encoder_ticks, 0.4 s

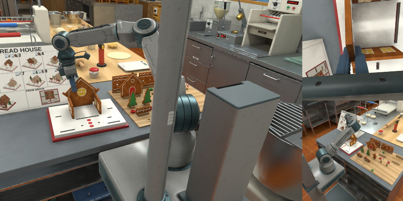R joints -163 -63 -108 85 -63 84 154, 596 190 122, -1 -13 -99, -100 6 1, 7. Torso joints 571. Base. Camera -429 406 603, 75 -47 -46, -50 -87 8
189,1337,818,3013,1329,2998,3804,7,571,0,0,2048

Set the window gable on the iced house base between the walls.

186,1328,810,3016,1322,2988,3808,0,571,0,0,2048
